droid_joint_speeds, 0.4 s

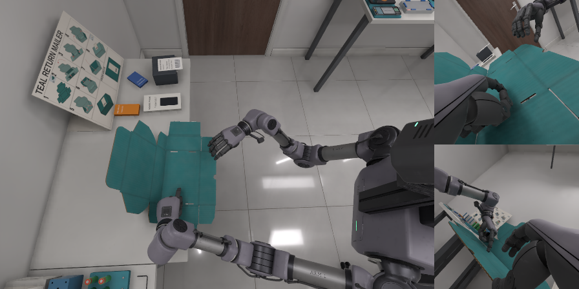R joints 24 3 112 66 -69 -42, 593 -75 836, 45 62 -64, 30 57 77, 45, tips 15 17 124, 23 77 125, 5 77 125, -14 78 122, -35 78 109. L joints 59 3 64 46 -99 -54, 687 166 798, 7 -16 -98, -36 91 -18, 0, tips 33 -78 94, 27 -111 121, 5 -40 64, -11 -37 59, -27 -36 55. Torso joints 199. Base. Camera 528 241 1667, 9 -39 -91, -95 -30 3

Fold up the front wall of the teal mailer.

[-0.11, -0.01, -0.04, 0.09, 0.16, -0.18, 0.54, 0.000, 0.000, 0.000, 0.000, 0.000, 0.000, 0.000, 0.000, 0.000, 0.000, 0.000, 0.000, 0.000, 0.000, 0.000, 0.00, 0.00, 0.00, 0.00, 0.00, 0.00, 1.00, 0.000, 0.000, 0.000, 0.000, 0.000, 0.000, 0.000, 0.000, 0.000, 0.000, 0.000, 0.000, 0.000, 0.000, 0.000, 0.000, 0.000, 0.000, 0.000]
